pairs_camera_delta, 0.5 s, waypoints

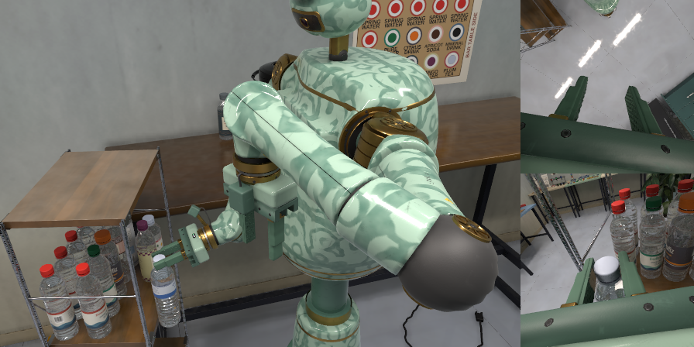R -258 219 1099, -91 39 -15, -33 -45 83, 30. L 2 106 671, 4 88 47, 68 32 -66, 50. Base. Camera 1839, -3 -88 -47

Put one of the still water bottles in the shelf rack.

R: position x=-36 y=+5 z=-7 rotation rx=-0.1 ry=-0.1 rz=+0.1 grip=-9 | L: position x=+0 y=+0 z=+0 | base forward=+0 left=+0 turn_left=+0.0
